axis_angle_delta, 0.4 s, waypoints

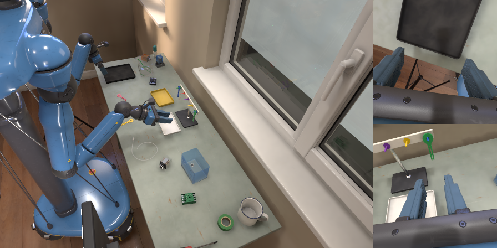R 481 -188 150, 87 -16 -46, -18 -98 0, 32. L 343 424 101, 27 21 -94, 1 -98 -21, 94. Base. Camera 88 -947 1007, 38 58 -72, 87 -50 6

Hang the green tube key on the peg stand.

right position: -0.3 0.1 0.1; rotation: -0.26 0.83 -0.50 0.1
left position: 0.1 0.0 0.0
base: 0.0 0.0 0.0
